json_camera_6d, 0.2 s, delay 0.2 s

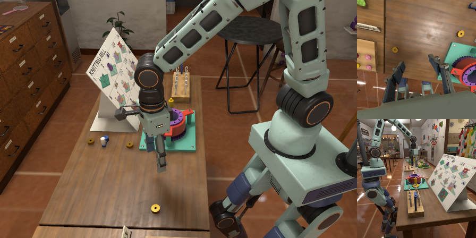R -67 109 793, -1 78 62, -42 -57 71, 78. Base. Camera 1573, 0 -78 -63
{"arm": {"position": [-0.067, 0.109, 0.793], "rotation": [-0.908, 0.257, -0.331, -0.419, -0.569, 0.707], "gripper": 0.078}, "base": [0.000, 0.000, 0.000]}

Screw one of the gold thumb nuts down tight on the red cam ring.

{"arm": {"position": [-0.136, 0.020, 0.854], "rotation": [-0.939, 0.215, -0.269, -0.344, -0.592, 0.729], "gripper": 0.043}, "base": [0.000, 0.000, 0.000]}
